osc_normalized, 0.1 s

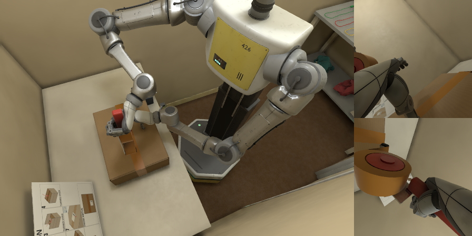R 640 -148 1200, 89 -42 -18, 34 87 -36, 0, tips 23 67 114, 22 44 80, 6 38 76, -10 32 72. L 510 -252 957, 60 -42 -68, -55 40 -73, 104, tips 6 39 114, 25 -142 112, 6 -143 112, -12 -143 108. Base. Camera 669 271 1886, -34 -35 -87, -74 67 2

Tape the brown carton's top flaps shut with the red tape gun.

[-0.026, -0.091, -0.004, 0.096, -0.013, -0.057, 1.00, 0.000, 0.000, 0.000, 0.000, 0.000, 0.000, 0.000, 0.000, 0.000, 0.000, 0.000, 0.000, -0.001, -0.002, 0.000, 0.000, 0.000, 0.000, -1.00, 0.000, 0.000, 0.000, 0.000, 0.000, 0.000, 0.000, 0.000, 0.000, 0.000, 0.000, 0.000, 0.000, 0.000, 0.000]
